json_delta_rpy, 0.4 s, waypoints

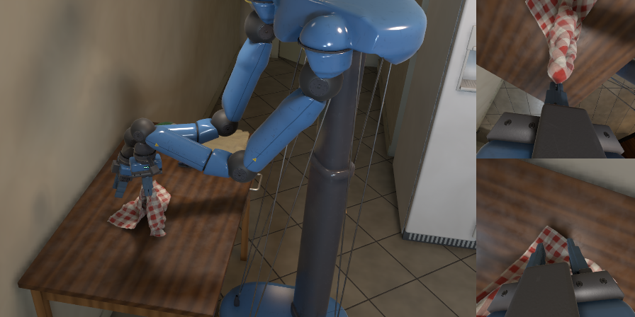R 592 -256 919, 34 0 -94, 0 -100 0, 45. L 512 -50 1044, 0 1 -100, -100 4 0, 2. Base. Camera 693 1318 2041, -28 -79 -54, -95 32 3

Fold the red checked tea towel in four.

{"left": {"position": {"x": -4.9, "y": -10.3, "z": 0.2}, "rotation": {"roll": 0.0, "pitch": 0.0, "yaw": -1.1}, "grip": 0.01}, "base": {"forward": 4.1, "left": -1.3, "turn_left": 1.3}}
